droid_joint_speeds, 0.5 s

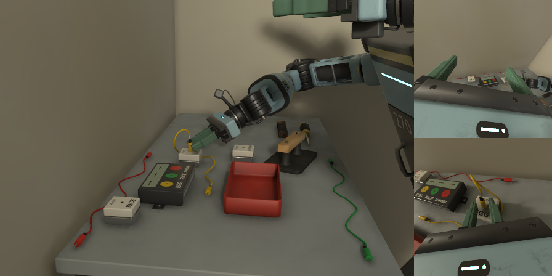R joints 99 52 -91 113 -161 42 69, 614 -169 56, 81 34 -48, 39 -92 1, 26. L joints 58 68 19 141 -102 64 30, 419 290 408, 88 -46 -9, -47 -88 -2, 110. Torso joints 420. Base. Camera 505 908 400, 7 -96 -29, -100 -7 1

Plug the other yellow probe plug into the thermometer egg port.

[0.08, 0.18, 0.07, 0.33, 0.18, 0.20, 0.00, 0.77, 0.00, 0.00, 0.00, 0.00, 0.00, 0.00, 0.00, 0.00, 0.000, 0.000, 0.000, 0.000]
